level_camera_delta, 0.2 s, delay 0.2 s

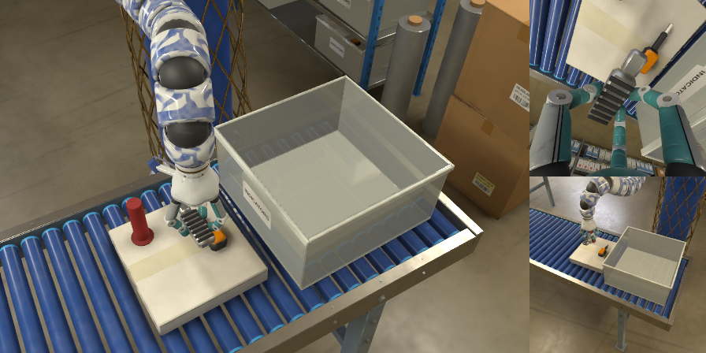R -117 809 628, 1 100 -4, 85 2 53, 34, tips 0 -32 147, 17 14 144, -16 14 144. Camera 1818, 1 73 68, 100 -1 0

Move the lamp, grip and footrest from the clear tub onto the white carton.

R459596482504500500485t500517494i494492496m506492496
